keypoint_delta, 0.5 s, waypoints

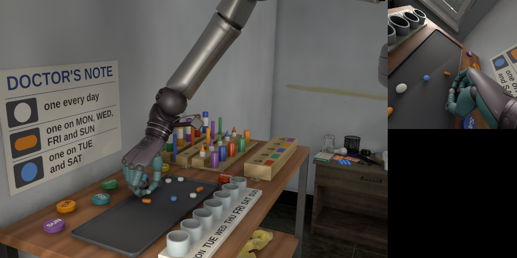R -111 361 815, 0 100 0, -60 0 -80, 5, tips 17 31 107, 19 59 108, 7 43 74, -10 40 66, -21 39 59. Base. Camera 362, 0 24 97, 100 0 0

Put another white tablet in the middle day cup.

R507489494499501495503501503t501505498i500497498m500500494r500500495l500500496 B500500500
